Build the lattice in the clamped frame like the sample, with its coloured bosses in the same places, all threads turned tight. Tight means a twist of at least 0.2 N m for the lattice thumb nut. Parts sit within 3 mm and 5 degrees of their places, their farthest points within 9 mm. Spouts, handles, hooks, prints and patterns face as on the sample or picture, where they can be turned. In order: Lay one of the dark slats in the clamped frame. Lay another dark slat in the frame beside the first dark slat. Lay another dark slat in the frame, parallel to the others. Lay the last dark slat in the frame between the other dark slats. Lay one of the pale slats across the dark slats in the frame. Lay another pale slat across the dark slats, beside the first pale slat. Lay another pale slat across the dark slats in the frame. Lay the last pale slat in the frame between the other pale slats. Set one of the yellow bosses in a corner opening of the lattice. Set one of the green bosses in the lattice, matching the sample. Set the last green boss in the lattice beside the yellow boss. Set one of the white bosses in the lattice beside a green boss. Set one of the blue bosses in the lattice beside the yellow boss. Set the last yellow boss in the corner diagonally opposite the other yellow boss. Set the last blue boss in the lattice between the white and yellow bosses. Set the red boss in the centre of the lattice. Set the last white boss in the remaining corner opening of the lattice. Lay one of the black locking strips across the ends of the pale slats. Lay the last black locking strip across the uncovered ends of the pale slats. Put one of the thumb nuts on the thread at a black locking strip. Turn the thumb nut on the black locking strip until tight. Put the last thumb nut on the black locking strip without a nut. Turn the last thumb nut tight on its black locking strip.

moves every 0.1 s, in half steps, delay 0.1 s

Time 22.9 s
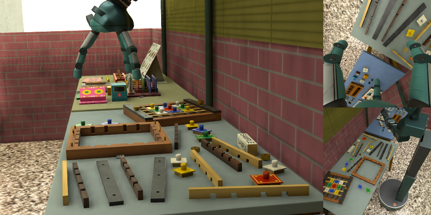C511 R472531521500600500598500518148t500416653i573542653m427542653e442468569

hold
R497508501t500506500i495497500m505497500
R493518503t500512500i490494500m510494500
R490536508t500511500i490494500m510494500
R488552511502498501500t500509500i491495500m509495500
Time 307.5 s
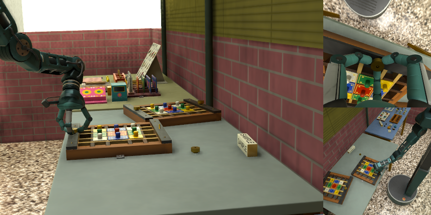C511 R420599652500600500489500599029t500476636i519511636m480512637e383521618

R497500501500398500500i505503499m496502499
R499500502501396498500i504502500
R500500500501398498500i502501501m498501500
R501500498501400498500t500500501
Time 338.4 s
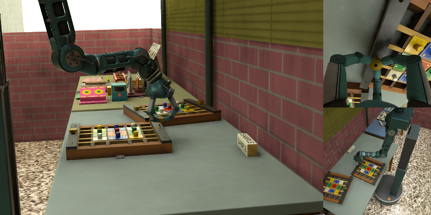C511 R497593663499600500400499504024t500477636i516509635m484509635e425530628

R496506502501500498500
R497508501
R498508499
R500508500
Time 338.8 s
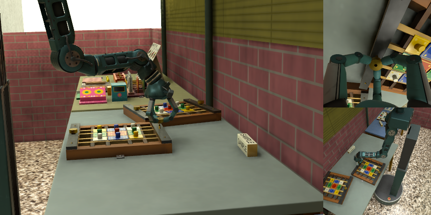C511 R496595663500600500400499504024t500477636i516509635m484509635e424530628

R500508500t500506497m505496497
R500512500
R500516500
R502500501i496497498m505496497
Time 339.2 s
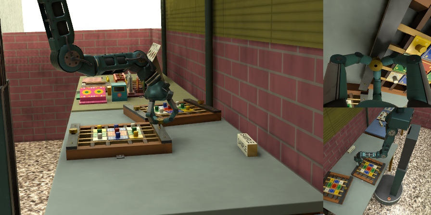C511 R497596663500600501400500504023t500478635i516509634m484509634e424530628

R502492501500500500500i496497498m505496497
Rm505495496
Rm505495497
Rm505495497
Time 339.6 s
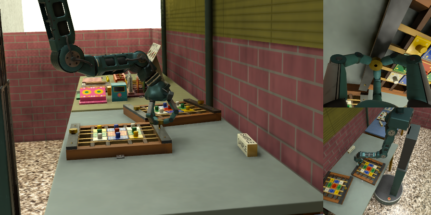C511 R497596663500600500400500504024t500477636i516509635m484509635e424530628

Rm505495497
Ri496497497m505495496
R500498500i496497497m505495496
R498498499i496496497m504495496
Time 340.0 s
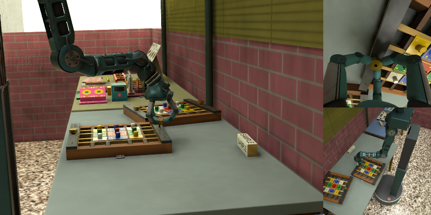C511 R497596663500600500400500504024t500477636i516510635m484509635e424530628

R497502498i496496498m504495497
R498504499i496496498m504495497
R500508500i496496498m504495497
R500510500i496496497m504495496
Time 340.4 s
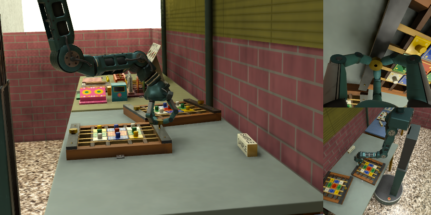C511 R496596663500600500400500504024t500477636i516509635m484509635e424530628

R500510500i496496497m504495496
R500510500i496496497m504495496
R500508500i496496497m504495496
R500506500i496496497m504494497
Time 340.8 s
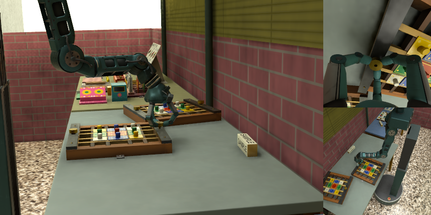C511 R496598663500600500400500504024t500477636i516509635m484509635e424530628

Ri496496497m504494496
Ri497496497m504494496
Ri497496497m504494496
Ri497496497m504494496
R500502500500506500500t500507497i494494496m507493495
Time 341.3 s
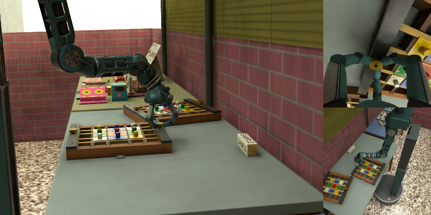C511 R496599663500600500400500504024t500478635i517510635m484509635e424530628

R500502500500524500500t500512493i488491491m512490490
R500502500499548502500i487490490m513489489
R500502500499576502500t500514492i486490489m515488488
R500500500500596500500t500514493i486490490m515488489
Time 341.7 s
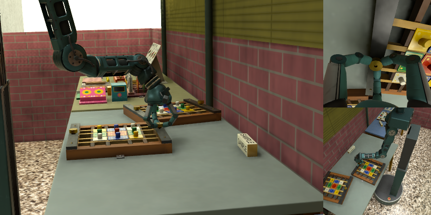C511 R496599663500600500407500538022t500478634i515509634m484509634e428529631

R500500500500606500500i487490490m515488489
R499500497501608503500i487490491m514488489
R499500497501608503500i487490490m514488488
R498502496499608502500i487490490m515488488
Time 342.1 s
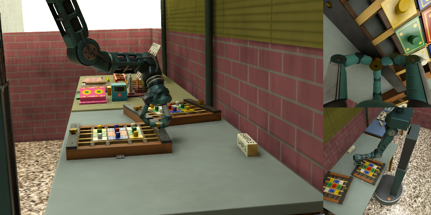C511 R497599664500600501463500593022t500478635i515509635m484509635e439525640

R498502496500606500500i487490490m515488488
R496502495502606501500i487490490m515488488
R496502495501608503500i487490490m515487488
R496502495501608503500i487490489m515487487
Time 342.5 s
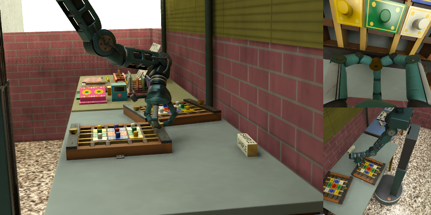C511 R497599664501600500541500591022t500479635i516509635m484509635e452517646

R494502494502608501500i486490489m515487487
R493502496502608501500i486490489m515487487
R493500496503608502500i486490489m515487487
R492500494504608501500i486490489m515487487
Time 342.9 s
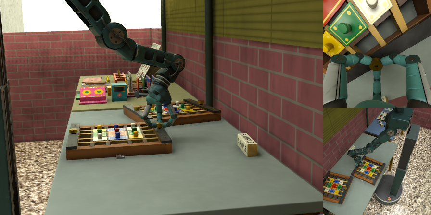C511 R497599663500600499594500533022t500479635i516509635m484509635e459514643

R491502496503606499500i486490489m515487487
R492502497503606499500i486490489m515487487
R491502499503608499500i486490489m515487487
R491500499503610499500i486490489m515487487
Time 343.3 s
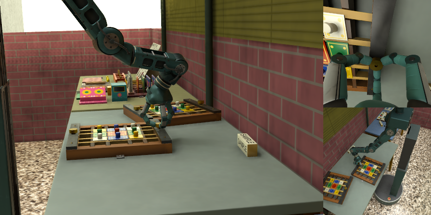C511 R498599663500600499589499455022t500479635i516509635m484509635e454519635

R491500499503608499500i486490489m515487487
R492500502501608498500i486490489m514487487
R492500502501608498500i486490489m514487487
R492500502501608498500i486490489m514487487
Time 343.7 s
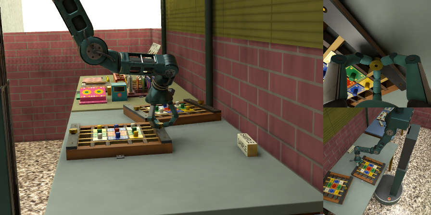C511 R497599662499600499529499404022t500479635i516509635m485509635e441526628

R493500503501610498500i486490489m514487487
R493500503502608497500i486490489m514487487
R495500504501604496500i486490490m514487487
R496500502499598497500t500511494i489491492m512490490
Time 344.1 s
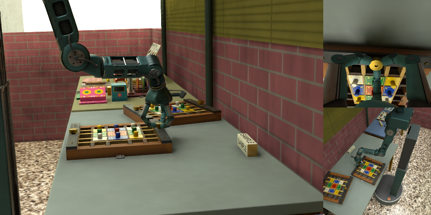C511 R497599662499600499451499413022t500479635i516509635m485509635e427530626

R496500502501580498500t500504498i495496497m505496497
R498500503501558498500t500499500i500500501m500500501
R501502503499522497500t500499500i501500500m499501500
R505504503499482497500t500499500i501501500m499501500
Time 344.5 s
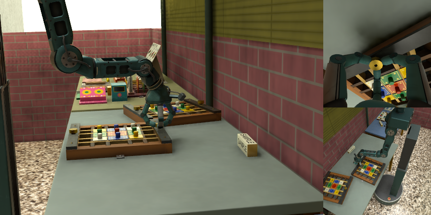C511 R496599663499600500420499440025t500476635i517510636m484509636e424530625

R505504503499446497500t500498499i502501499m498501499
R505502503501422498500t500496500i503502499m496502499
R504500501501408498500m497502500
R503498499500402500500t500499500i502501499
